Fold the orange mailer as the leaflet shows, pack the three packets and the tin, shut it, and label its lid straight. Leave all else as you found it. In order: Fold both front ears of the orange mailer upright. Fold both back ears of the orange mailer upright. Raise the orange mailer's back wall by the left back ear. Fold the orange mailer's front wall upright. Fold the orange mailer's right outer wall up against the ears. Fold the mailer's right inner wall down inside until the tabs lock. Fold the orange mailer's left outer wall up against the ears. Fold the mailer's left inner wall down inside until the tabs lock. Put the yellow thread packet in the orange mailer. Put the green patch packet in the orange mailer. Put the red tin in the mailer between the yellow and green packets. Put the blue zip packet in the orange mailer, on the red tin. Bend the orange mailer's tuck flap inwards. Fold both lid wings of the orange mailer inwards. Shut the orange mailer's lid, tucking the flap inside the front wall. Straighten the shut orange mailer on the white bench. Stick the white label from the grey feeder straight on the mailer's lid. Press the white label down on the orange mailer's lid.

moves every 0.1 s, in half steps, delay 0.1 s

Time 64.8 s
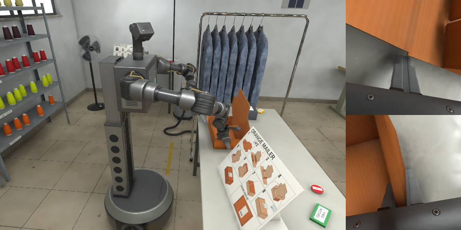C527 R589694524536593511499512401009e536598472 L567694603559574469503459409000e535620689

R501516504480500491500 L513498490497502503500
R501516504480498491500 L509494489496502504520
L509486486491500503500
R501516504492496491500 L509476486490500501540
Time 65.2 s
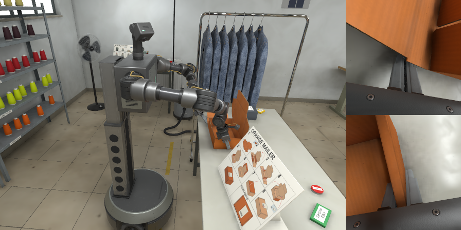C527 R589694524536593501498501400009e538596479 L568693602558574467503457410016e536619689

L509474486487502501527
L510474487487502501534
L509480489490502504500
R500516506 L510478490494502506500
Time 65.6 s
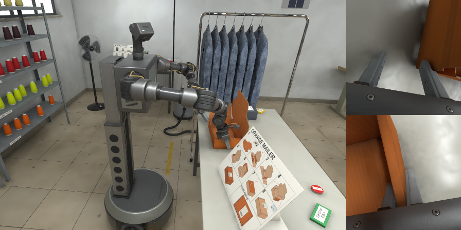C527 R589694524537593502499502400009e538597478 L569689600556573461502451413064e535617691

L516460493497504508500e518450496
R501516504 L520442495497508514500e521426493
L533430493498512521500
R500516500 L545434486498514527500
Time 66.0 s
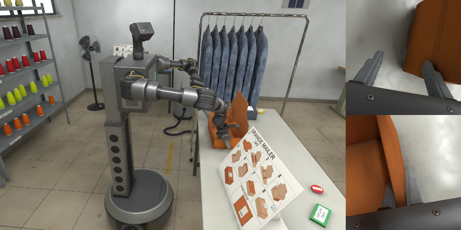C527 R589694525537593500500500400009e539596479 L573680599547577457502450414065e538605690

L570450457501516530500
R500516500499500493500 L580474427500516528500
L562500415500510520500
R501516504 L531524423
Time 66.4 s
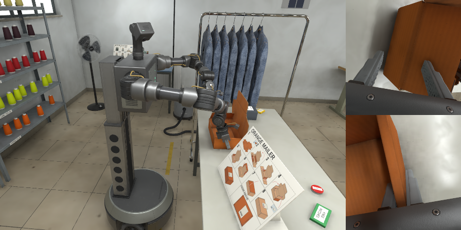C527 R589694524537593499498500400009e539596480 L586673588529583452502450414065e547597677

L506536449
L502534473501500499500
L500528489514500500500
L502522493528500500497
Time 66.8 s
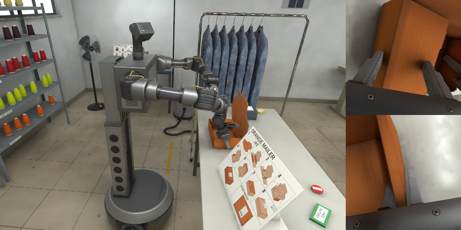C527 R589694525537593499499499400009e539596480 L586679581528585455502453412066e550600668

L503518492537500500500e528462414
L502516493540500500496
L503516494540500500500
L501518496538500502496
